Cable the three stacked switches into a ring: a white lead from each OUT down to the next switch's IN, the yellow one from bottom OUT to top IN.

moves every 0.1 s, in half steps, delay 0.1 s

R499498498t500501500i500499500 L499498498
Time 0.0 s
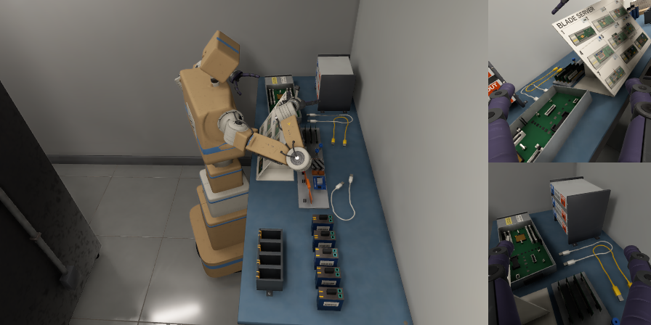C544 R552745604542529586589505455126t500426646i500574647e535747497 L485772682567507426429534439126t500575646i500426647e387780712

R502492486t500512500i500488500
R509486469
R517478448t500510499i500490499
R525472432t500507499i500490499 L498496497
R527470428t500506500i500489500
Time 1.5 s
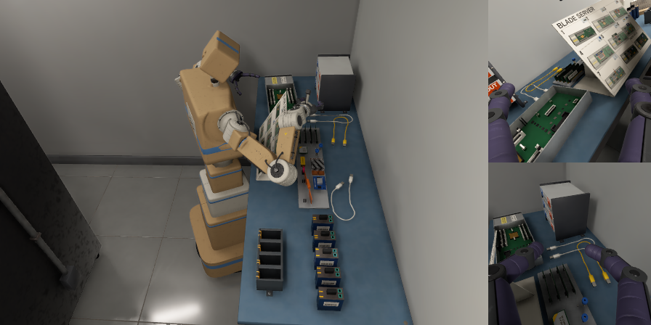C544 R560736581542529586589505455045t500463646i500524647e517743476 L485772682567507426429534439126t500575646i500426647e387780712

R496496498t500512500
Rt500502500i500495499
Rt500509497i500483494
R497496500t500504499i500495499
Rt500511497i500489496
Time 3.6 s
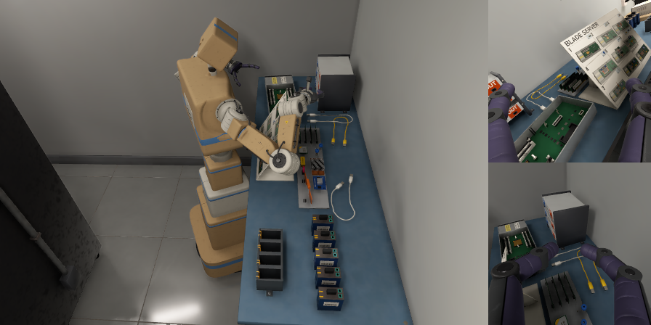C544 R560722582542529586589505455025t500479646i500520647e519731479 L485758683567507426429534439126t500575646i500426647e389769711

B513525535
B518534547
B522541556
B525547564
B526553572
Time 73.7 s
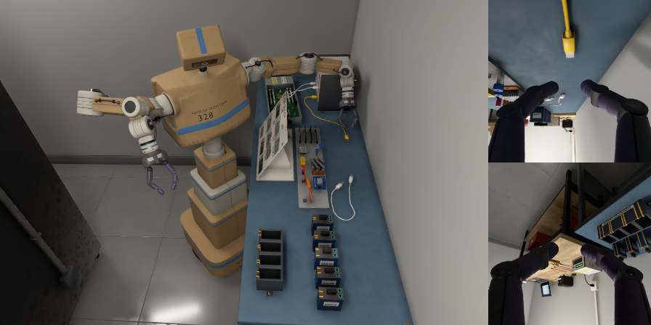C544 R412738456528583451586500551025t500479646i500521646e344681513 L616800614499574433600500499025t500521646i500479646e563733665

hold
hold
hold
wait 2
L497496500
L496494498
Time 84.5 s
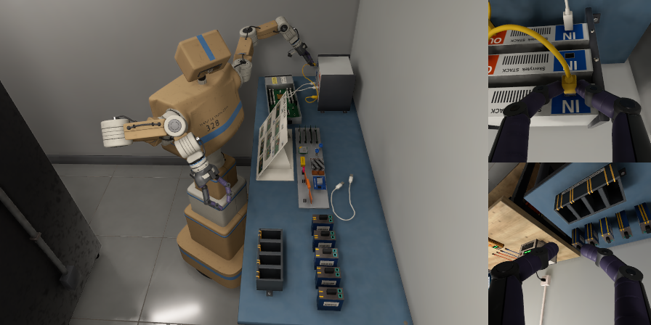C544 R465738437543583464564500577025t500479646i500521646e381681467 L580767728562578493510501600010t500514646i500487646e488715711

Lt500485493i500523489
Lt500481491i500528485
L506498498t500479490i500531483
L512498499t500477488i500533480
L516496498
L518496497
L518496497t500478489
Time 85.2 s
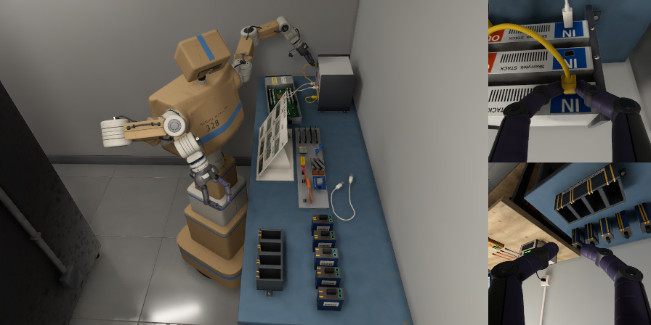C544 R465738437543583464564500577025t500479646i500521646e381681467 L582767728562579493510501600009t500513645i500487646e490715710

L520496497
hold
L520498497
hold
hold
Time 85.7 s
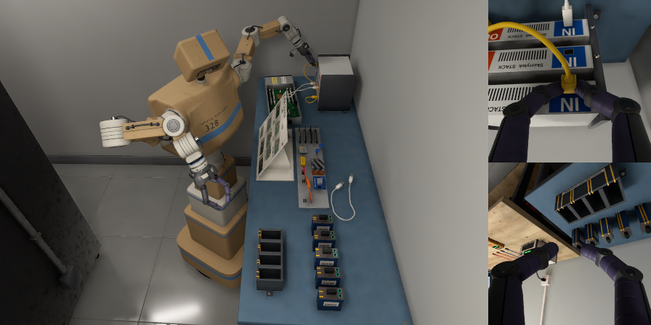C544 R464738437543583464563500577025t500479646i500521646e381681467 L583767728561579493509501600009t500513645i500487645e492714710

hold
L513496498
hold
L506496498
L499496498
L496496498
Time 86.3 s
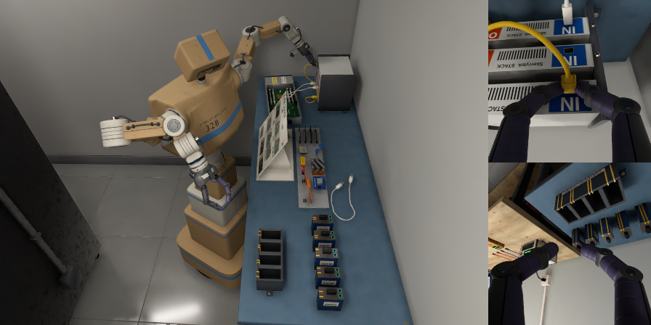C544 R464738438543583464564500577025t500479646i500521646e381681467 L584767728561579493510501600009t500513645i500487646e492714710

L496496498
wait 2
L499496498t500488495i500518492
Lt500499500i500501500
L499496498t500502500i500498500
L497494500t500504500i500496500
L487484499t500504500i500496500
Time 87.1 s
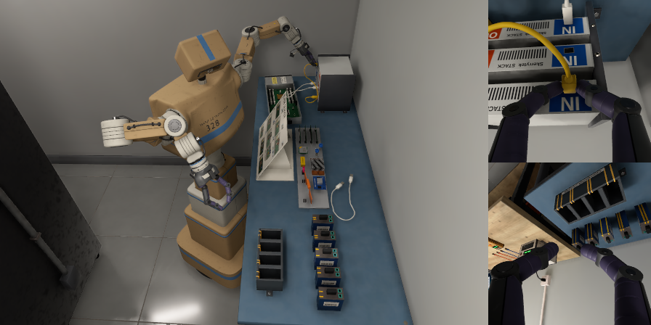C544 R465738437543583464564500577025t500479646i500521646e381681467 L584767728562578493510501600013t500515646i500485646e491714710

L474470499t500503500i500497500
L461468487t500502500i500498500e468498504
L453478470497500502500t500502500i500498500
L459500441493496510500
L470518415487492517500e486498501
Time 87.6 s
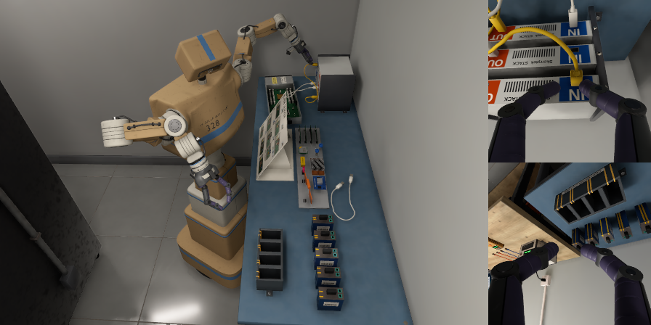C544 R465738437543583464564500577025t500479646i500521646e381681467 L577762725561579493509501600022t500520646i500481646e484714711

L481530403487490519500e502492499
L483534399487490519500
L484534400487492517500e516496498
L482534401487492517500e520492497
L482534407487492517500e528496497
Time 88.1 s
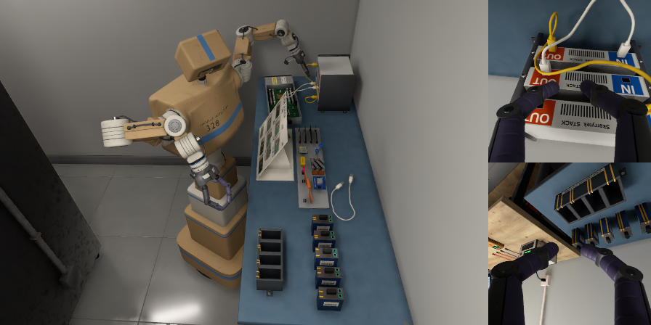C544 R465738437543583464564500577025t500479646i500521646e381681467 L571770700549586490499512599024t500521646i500480646e483713711

L485530415488494514500
L487524428489494513500
L490518443493494510500
L491514457493496508500
L493508470
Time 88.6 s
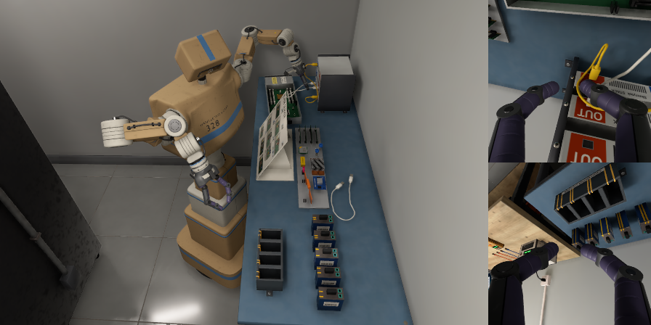C544 R465738437543583464564500577025t500479646i500521646e381681467 L567779679539591485491520598024t500521646i500480646e491714710

L494502485497500502500
hold
L497498500
hold
hold
hold
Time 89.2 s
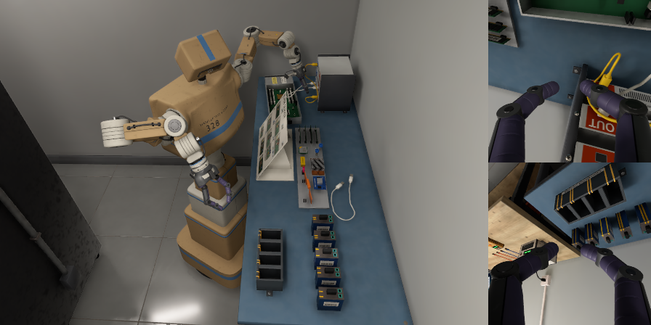C544 R465738437543583464564500577025t500479646i500521646e381681467 L566780675537591483490522597024t500521646i500480646e493714710

L498498501
hold
L498498501
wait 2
R497494500 L497494500
R497484500e500478507 L497482500e499470498
R496470501e498456511 L498468501e498442497
R496454501e499442513 L498456501e496428495
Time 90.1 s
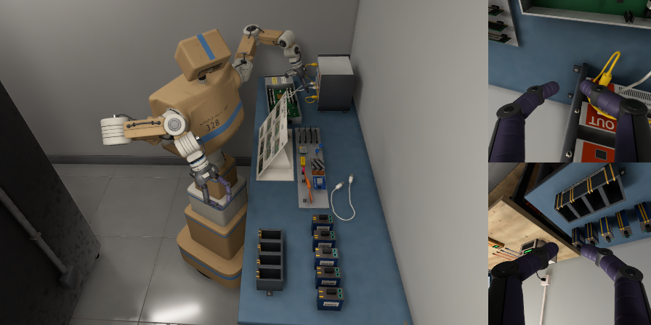C544 R465736437543583464564500577025t500479646i500521646e381680468 L567778675537591483490522597024t500521646i500480646e493712710

R498446501e501440514 L496446501e496428495
R497444500e501442514 L497442500e496432495
R497452500e500448510 L497450500e499440496
R497456500e501452504 L498456501e500446497
R497458500e500454503 L497458500e500448497
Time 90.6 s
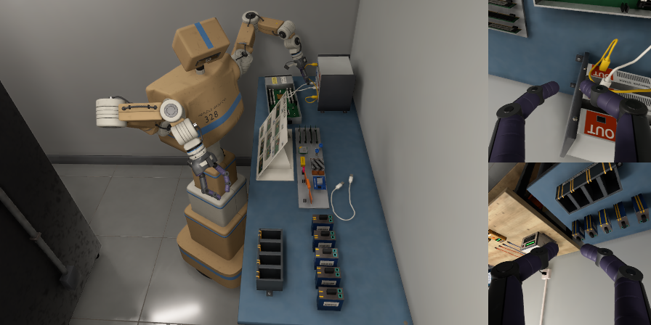C544 R465723437543583464564500577025t500479646i500521646e381664472 L566765675537591483490522597024t500521646i500480646e492694708

R497454500e501452504 L497454500e500444497
R497454500e501452504 L497454500e499444496
R497458500e501454504 L497458500e500448497
R497458500e501454504 L497456500e500446497
R496462501e500456503 L496460501e502448496
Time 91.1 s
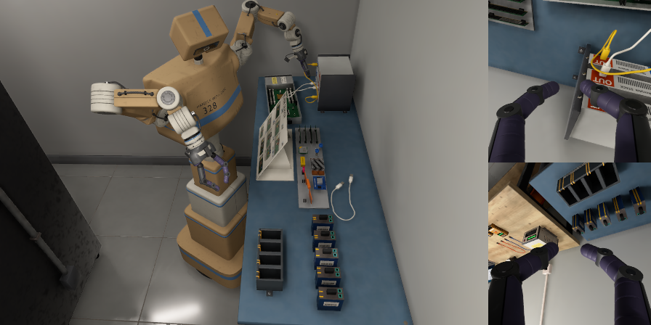C544 R465712437543583464564500577025t500479646i500521646e381652473 L567754675537591483490522597024t500521646i500480646e492679708

R496470501e501458502 L497468500e502450496
R497486500e503474500 L497484502e505466496
L498494501
hold
L497496500
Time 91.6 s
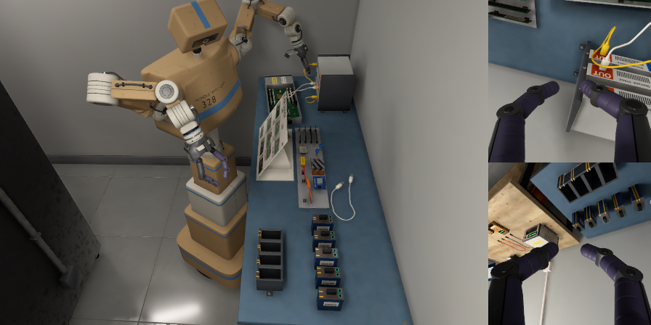C544 R465707437543583464564500577025t500479646i500521646e381644473 L567750675537591483490522597024t500521646i500480646e492669707

hold
R496496501
B502497500
B506490500
B511481500
B516472500
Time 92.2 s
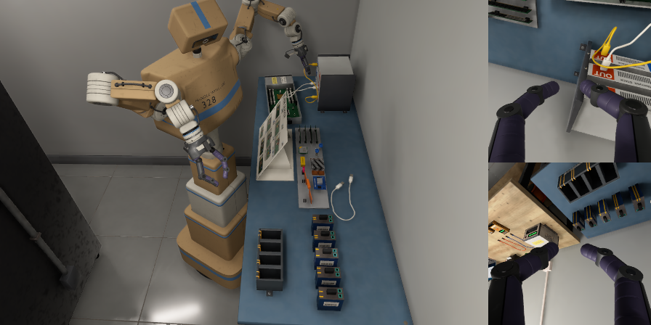C544 R465707436543583464564501577025t500479646i500521646e381644471 L567750674537591483490523597024t500521646i500480646e492669705

B520464499
B524457499
B528451499
B531447500
B533443500
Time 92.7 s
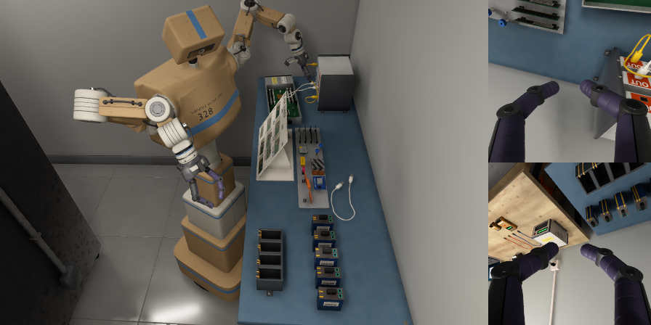C544 R462707412543583464564500577025t500479646i500521646e378644448 L565749650537591483490522597024t500521646i500480646e490669682

B534441499
B535439499
B535439499
B533441499
B531445499
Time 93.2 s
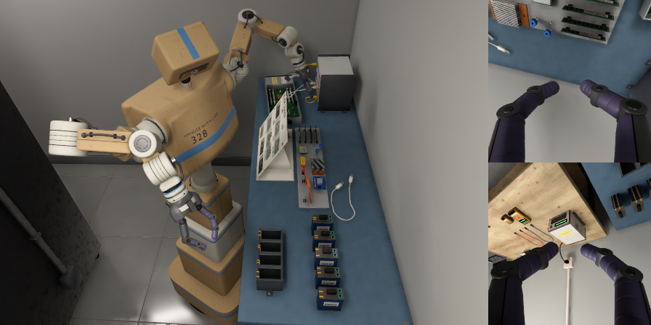C544 R459707376543583464564500577025t500479646i500521646e376644412 L562749613537591483490522597024t500521646i500480646e488669645

B529450500
B526456500
B522462499
B517470499
B512477500
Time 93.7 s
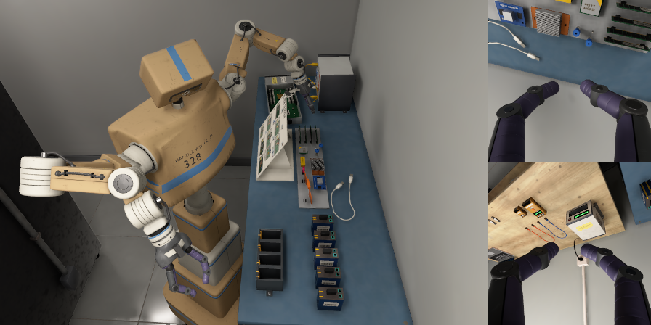C544 R456707346543583464564500577025t500479646i500521646e373644383 L560749583537591483490522597024t500521646i500480646e485669616

B508486500
hold
hold
hold
hold
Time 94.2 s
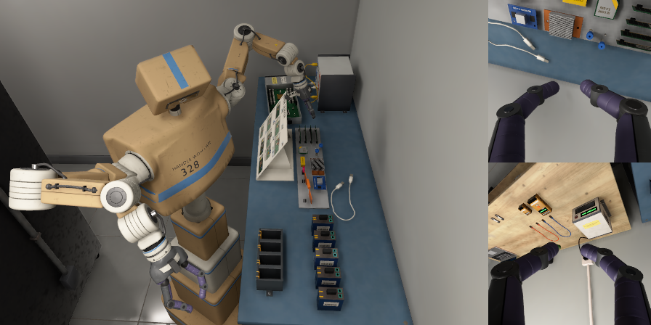C544 R456707339543583464564500577025t500479646i500521646e372644376 L559749576537591483490522597024t500521646i500480646e485669608

R498500497
hold
hold
hold
L497500500
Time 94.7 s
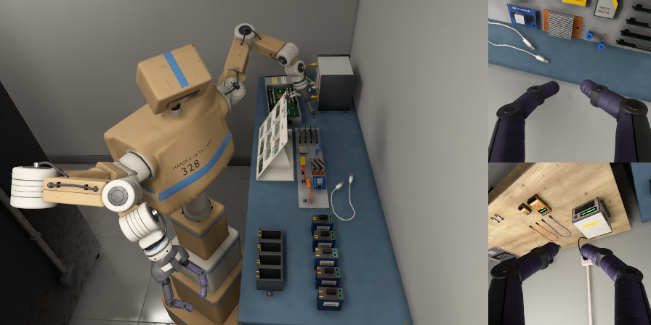C544 R456707339543583464564500577025t500479646i500521646e372644376 L560749576537591483490522597024t500521646i500480646e485669608

L502514489500494503500
L506530474502486506500
L512546459503480510500
L515562447502476513500
L520576439503470515500
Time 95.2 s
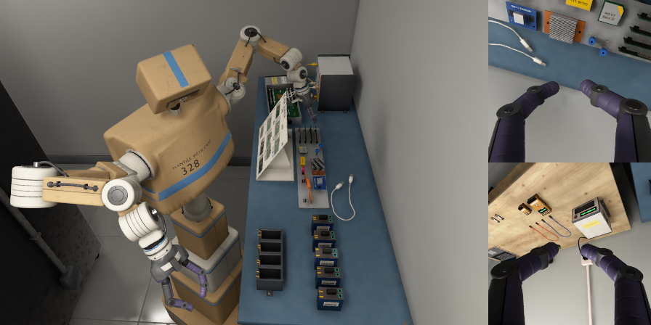C544 R456707339543583464564500577025t500479646i500521646e372644376 L561756571534593487481521596024t500521646i500480646e494673607

L521586430505466516500
L522592425504462519500
L522590425504462519500
L523588416504460519500e592612398
L526574407507462517500e588572379
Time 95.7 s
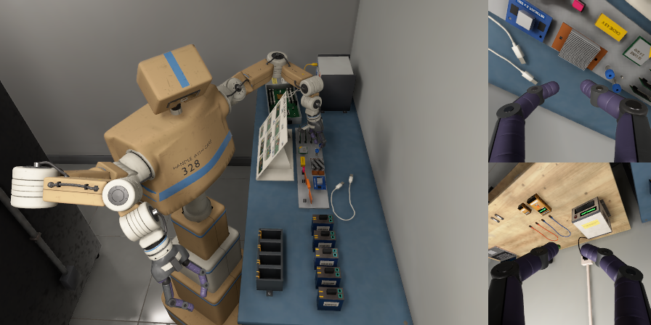C544 R456707339543583464564500577025t500479646i500521646e372644376 L567779553520598498450512585024t500521646i500480646e521699594

L530544402519474496500e582526371
L528518403533490474500e573492363
L528496406540498463500e565466338
L528486413541500461500e548454319
L534498431534500465500e523472327
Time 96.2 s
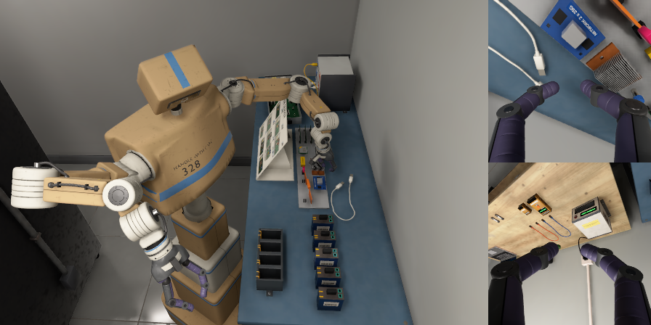C544 R456707339543583464564500577025t500479646i500521646e372644376 L574791528526594521434501575024t500521646i500480646e540706558

L535520452524500475500e500500364
L527542480513500488500e490520415
L519556506e490532463
L512552516
L508536514
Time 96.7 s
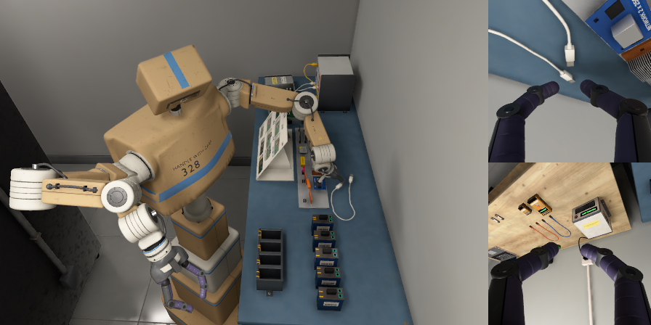C544 R456707339543583464564500577025t500479646i500521646e371644376 L583798518543581539434500575024t500521646i500480646e541705529

L502518506
hold
hold
hold
L498498504
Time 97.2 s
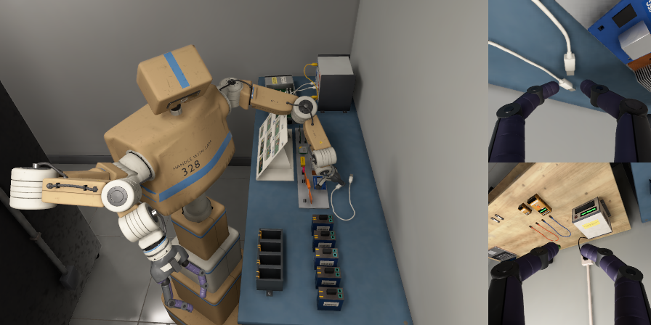C544 R456707339543583464564500577025t500479646i500521646e371644376 L584803519543582538434499575024t500521646i500480646e541709528

hold
L501508504
L504526509497500500500
L509540513
L512546516
